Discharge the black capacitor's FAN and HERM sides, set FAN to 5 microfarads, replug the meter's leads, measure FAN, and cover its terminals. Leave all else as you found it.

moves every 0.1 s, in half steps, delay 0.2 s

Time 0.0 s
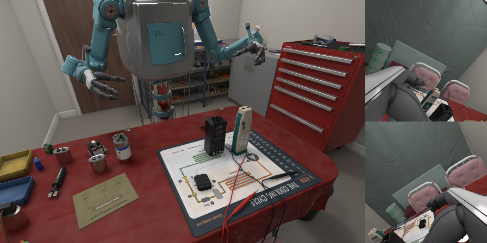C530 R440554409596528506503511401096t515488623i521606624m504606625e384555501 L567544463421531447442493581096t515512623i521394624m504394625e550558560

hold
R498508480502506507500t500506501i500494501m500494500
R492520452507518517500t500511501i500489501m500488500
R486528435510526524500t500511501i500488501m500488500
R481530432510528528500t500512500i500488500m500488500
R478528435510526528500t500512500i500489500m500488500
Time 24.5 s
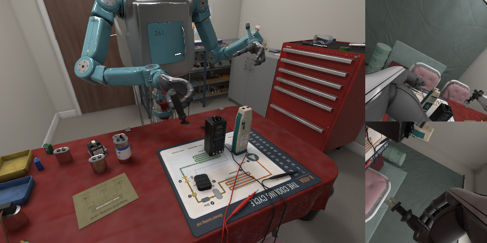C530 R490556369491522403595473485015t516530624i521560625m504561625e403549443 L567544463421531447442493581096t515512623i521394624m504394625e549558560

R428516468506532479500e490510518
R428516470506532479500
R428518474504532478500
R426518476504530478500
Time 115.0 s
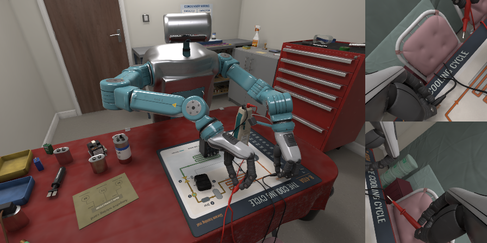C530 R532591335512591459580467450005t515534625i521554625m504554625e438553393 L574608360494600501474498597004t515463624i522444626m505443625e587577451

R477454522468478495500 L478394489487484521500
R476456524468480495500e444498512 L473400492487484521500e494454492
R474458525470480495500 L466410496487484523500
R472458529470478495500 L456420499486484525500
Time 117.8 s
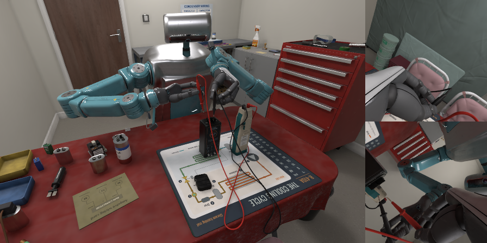C530 R509555396588474461538495592005t514534625i521554625m504554625e391573416 L523556384441534427419481556004t516463624i522444626m505443625e585580451

hold
hold
hold
hold
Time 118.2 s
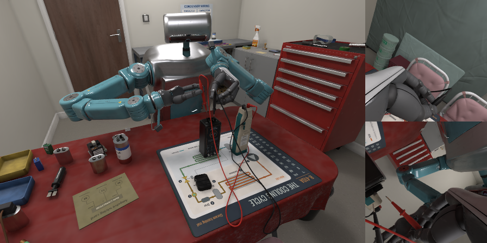C530 R511557400590470467534501594005t514534625i521554625m504554625e392575415 L523556384441534427419481556004t516463624i522444626m505443625e585580451

hold
hold
hold
hold
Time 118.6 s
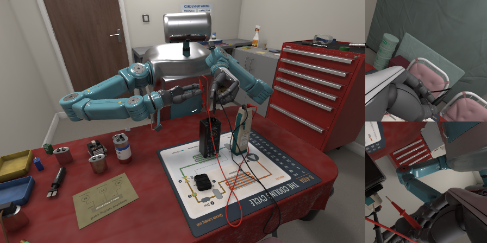C530 R511557400590470467534501594005t514534625i521554625m504554625e392575415 L523556384441534427419481556004t516463624i522444626m505443625e585580451

hold
Li498510496m499503499
R500502500 L501502502
R501508502499500496500 L502508507498500501500
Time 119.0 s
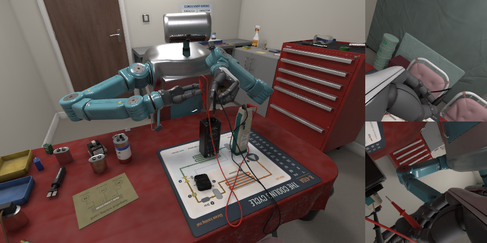C530 R511557400590470467534501594005t514534625i521554625m504554625e392575415 L523556384441534427419481556004t516463624i522444626m505443625e585580451

R503514503498500493500 L503512509
R505518504498500491500 L503512511498500501500
R503514503500500494500 L503510511498500501500
R501508502
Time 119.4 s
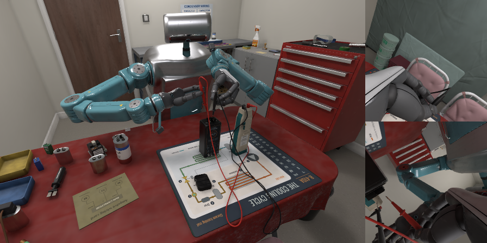C530 R512559400588466468534500594005t514534625i521554625m504554625e393578415 L524558386441532426420482556004t516463624i520444626m504444625e586582452

hold
hold
R502502501 L504504495
R502504499 L508508494t501488496i500510496
R502508499 L507510498
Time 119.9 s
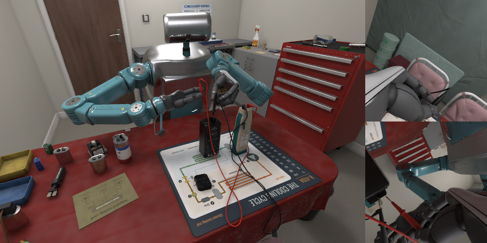C530 R512560401588465468534500594005t514534625i521554625m504554625e393579415 L524559386441532426420482557004t516463624i520444626m504444625e587583453

R501510498t501509498i500496499 L499510502
R501508498 L498508501
R501506498 L499506502
hold
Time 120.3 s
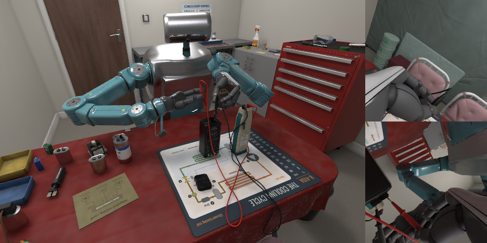C530 R512562400588465468534499594005t515534625i521554625m504554625e394580415 L525561386441532426420482557004t516463624i521444625m504443625e587585454

hold
hold
L498498501
L496496505
L496496505
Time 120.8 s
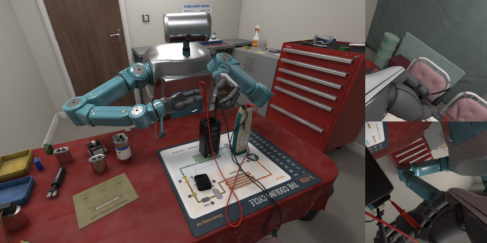C530 R513562400588465468534500594005t515534625i521554625m504554625e394580415 L525561386441532426420482557004t516463624i521444625m504443625e587585454

hold
hold
hold
hold
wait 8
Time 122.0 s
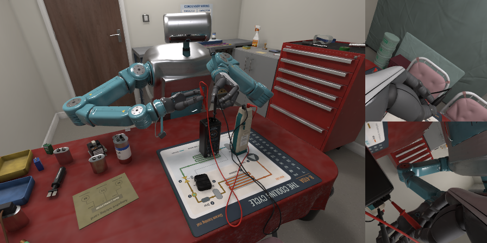C530 R513562400588465468534500594005t515534625i521554625m504554625e394580415 L524561387441532426420482557004t515463624i521444625m504443625e587585454

hold
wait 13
R496488501499498498500 L497488495
R493476502 L497474491502500501500
R491472502502502501500 L499468483502500499500e494466486
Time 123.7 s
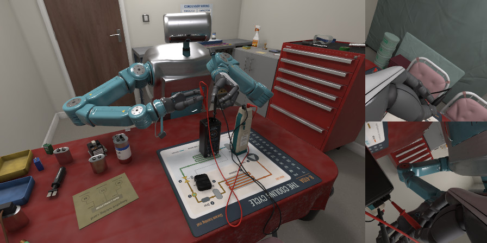C530 R513562400588465468534500594005t515534625i521554625m504554625e394580415 L524561387441532426420482557004t515463624i521444625m504443625e587585454

R493474496506504502500 L504466472504502495500
R498476485514510502500 L517466443508510486500
R502478471526518504500 L529468417513516479500
R504480466532520505500 L538478424514518475500
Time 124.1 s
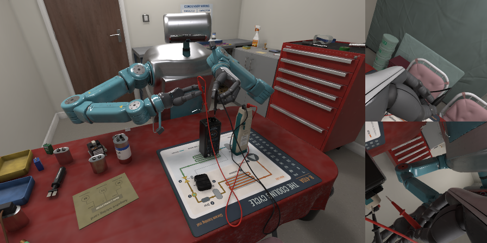C530 R511556400588466465536497593005t515534625i521554625m504554625e392577416 L524554381441535428420483557004t515463624i521444625m504443625e586576451

R503480463532520505500 L540488443515520471500
R505480464532520505500 L543498455516520469500
R505482464532520505500 L546504458515520471500t501488496m501503499e510456503
R505480462532522505500 L547510462515520471500
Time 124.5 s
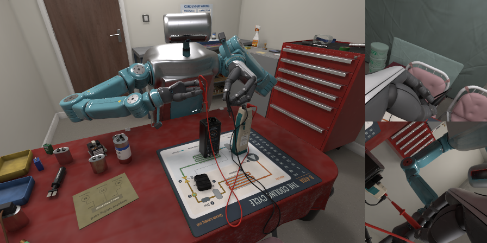C530 R511553391582480446549478584005t515534625i521554625m504554625e392576416 L532550367440555441426491567004t515463624i521444625m504443625e586566450

R505480462532522505500 L550514467515520471500
R507478462532520505500 L556526473516520469500
R507478462532520505500 L563538477516520469500
R507476462530520505500 L567546485515520471500
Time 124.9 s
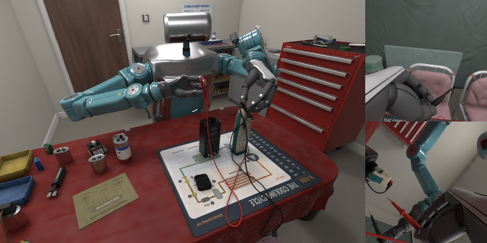C530 R512549384574495433561464570005t515534625i521554625m504554625e393575414 L541553360445571456435497576004t515463624i521444625m504443625e587560450

R508476461529520507500 L568552489515520471500
R509468448529520507500 L567556493515520471500
R513460437528518504500 L564558494515518471500
R517452424524516503500 L555566498515518471500
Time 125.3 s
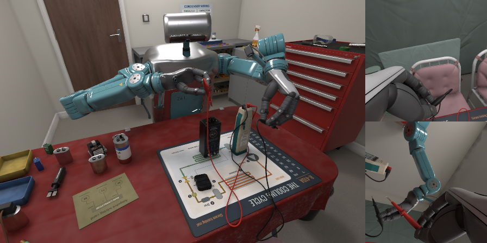C530 R513545373562517423573451548005t515534625i521554625m504554625e399568408 L557565357459588474449501586004t515463624i521444625m504443625e589558451

R519444416520514504500 L546576499515518471500
R520438412520512504500 L534588504514518475500
R520440412520512504500 L524600509511516476500e514536508
R515452415520514504500 L517608513511514478500
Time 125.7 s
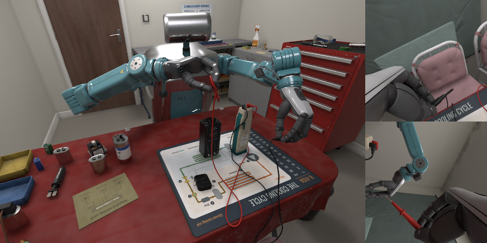C530 R517534357552533421579447530005t515534625i521554625m504554625e410558401 L569580357476596489461501592004t515463624i521444625m504443625e589562451

R510468419518514503500 L514606515511514478500
R501494429520514504500 L511600512513516479500
R492520437520516504500 L510590509512514481500
R483548447520516504500 L506572508506508487500
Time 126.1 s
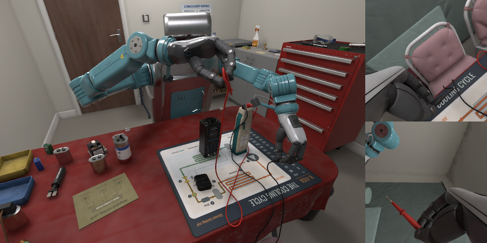C530 R519526339544546423583446514005t515534625i521554625m504554625e422551397 L573603360492600499472499596004t515463624i521444625m504443625e591571453

R476570455520516502500 L505554504
R470586460522514503500 L503530503
R467592463522514504500
R467596463522516504500 L500506500502500501500
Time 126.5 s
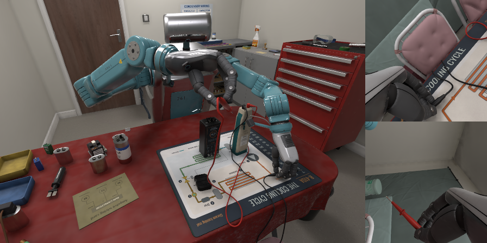C530 R515538329534559427584447496005t515534625i521554625m504554625e422554396 L575617361500600503477497597004t515463624i521444625m504443625e591576453

R469596465522516504500
R467596465522514504500
R469596465522514504500
R474596467522514504500 Lt502488496m500504498
